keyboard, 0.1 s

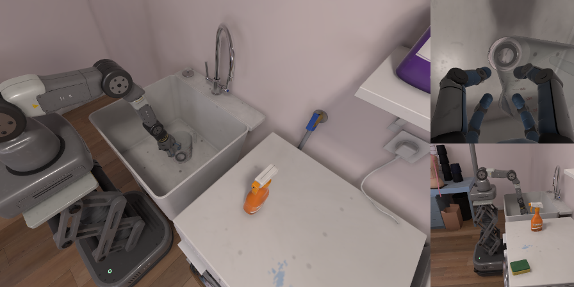R -197 850 617, 20 96 18, 98 -21 6, 45, tips 0 -29 123, 29 0 123, 0 30 123, -29 0 123. Camera 968, 2 79 61, 100 -3 0

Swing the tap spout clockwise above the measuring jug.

> r6 z7 thumb 0 -7 1 index 6 0 0 middle 0 6 0 ring -6 0 0
